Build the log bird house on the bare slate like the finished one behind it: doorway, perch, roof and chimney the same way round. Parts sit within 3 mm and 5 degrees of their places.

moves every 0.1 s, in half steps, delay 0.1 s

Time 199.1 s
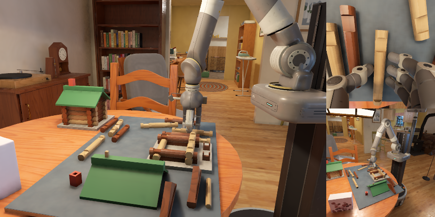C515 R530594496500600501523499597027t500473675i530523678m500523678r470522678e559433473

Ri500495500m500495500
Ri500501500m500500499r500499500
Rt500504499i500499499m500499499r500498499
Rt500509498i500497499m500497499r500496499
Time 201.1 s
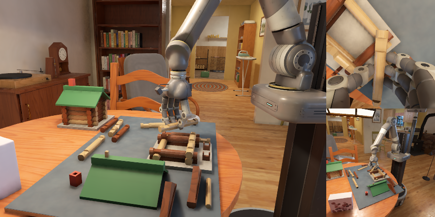C515 R512577469500600500445500583019t500476675i530518678m500517677r470517677e569427460

R459498435499430501500
R457498434497434500500
R460498437497444500500
R464500444499458501500
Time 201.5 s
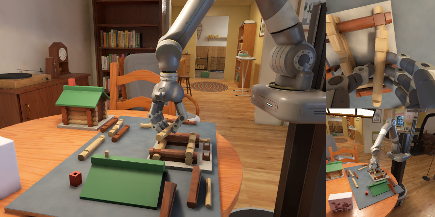C515 R502577453500600500407500537019t500476675i530518678m500517677r470517677e564430458

R471502459499474501500
R483506472500486500500
R491510487
R499512496
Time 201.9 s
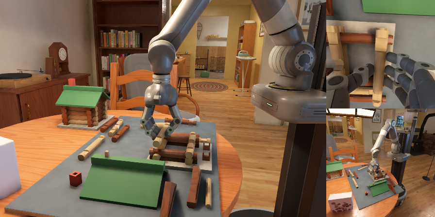C515 R497578445500600500402500519019t500476675i530518678m500517677r470517677e560433455

hold
hold
hold
hold
R497504500498498494500
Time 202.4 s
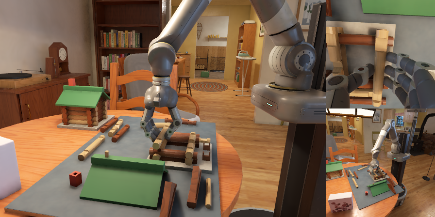C515 R497579444500600500402500520019t500476675i530518678m500517677r470517677e559434455

R494506500495498488500
R494508500494496487500
R494510500494496484500
R496514498
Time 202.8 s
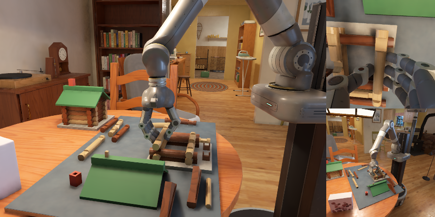C515 R496580444506600498402506518019t500476675i530518678m500517677r470517677e555436457

R497518500
R503514500
R501510501500500500500t500508497i500495498m500495498r500496499
R499506501t500503500i500498500m500498500r500499500
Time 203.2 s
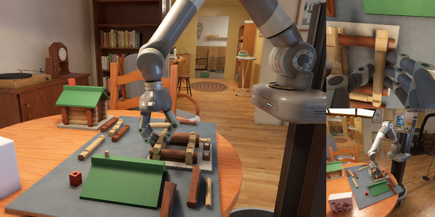C515 R496583444512599496402512517019t500476675i530518678m500517677r470517677e551439458

Rt500499500i500501500m500501500r500501500
R500500500t500498500i500502500m500502500r500502500
Rt500497500i500503500m500503500r500503500
hold
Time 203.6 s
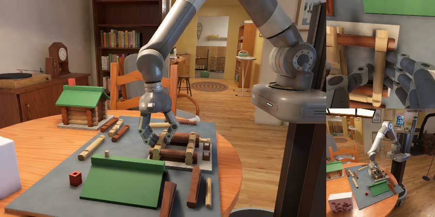C515 R496584444512599496402512517021t500474675i530519678m500519678r470518678e550440458

Ri500502500
R500498500i500504500m500504500r500505500
R500488500t500501500m500504500r500505500
R500472500m500504500
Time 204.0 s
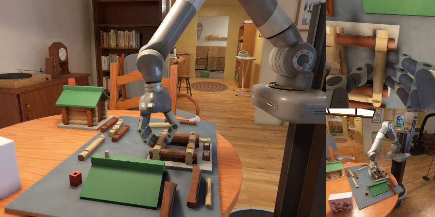C515 R496584444512599496402513517027t500472675i530523678m500522678r470522678e550440458

R503450503t500500501i500502500
R505438509
R513448523500508500500r500501500
R519468537500520500500
